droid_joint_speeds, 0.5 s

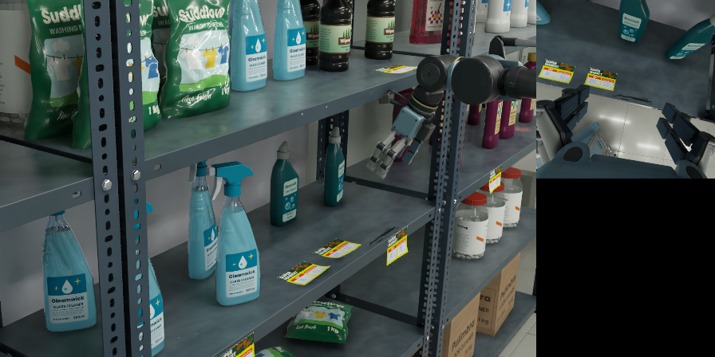R joints -38 -11 92 3 64 -9, 685 350 1054, 30 30 -91, 73 -69 1, 120. Camera -942 878 1571, 94 -14 -31, -14 -99 2

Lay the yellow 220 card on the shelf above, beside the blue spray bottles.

[-0.25, 0.18, 0.48, -0.12, -0.01, 0.28, 0.00]
